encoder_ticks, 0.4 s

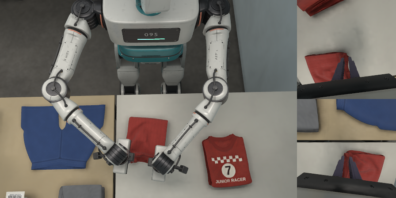R joints 87 21 -97 69 95 -79 -35, 549 -107 66, -4 7 -100, -99 14 5, 19. L joints 89 -1 -104 42 105 -80 -56, 576 18 66, -6 -6 -100, 99 -14 -5, 17. Torso joints 344. Base. Camera 649 -10 1246, -29 0 -96, 1 100 -1
3039,2284,939,2830,3128,1144,1653,19,3057,2040,860,2530,3238,1141,1409,17,344,0,0,2048

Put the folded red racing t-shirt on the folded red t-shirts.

3086,2336,938,2943,3111,1158,1716,28,3109,2129,874,2709,3213,1182,1495,28,345,0,0,2048
